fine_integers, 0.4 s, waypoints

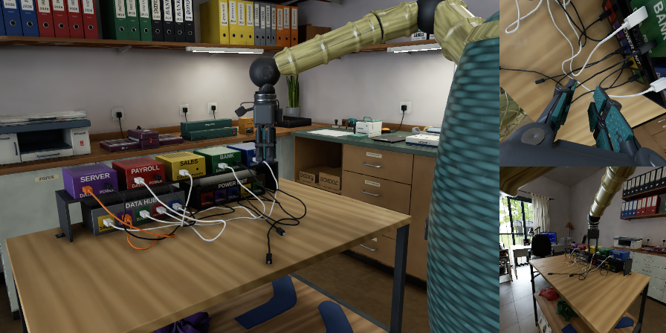R 691 -365 184, 0 0 -100, 36 -93 0, 32. Base. Camera 132 565 398, 54 -81 -23, -84 -55 -2
69087,-36520,18406,30872,5759,-24,3190,0,0,0

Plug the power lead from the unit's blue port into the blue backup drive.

63523,-27535,16970,27659,14945,-153,3191,15,0,4
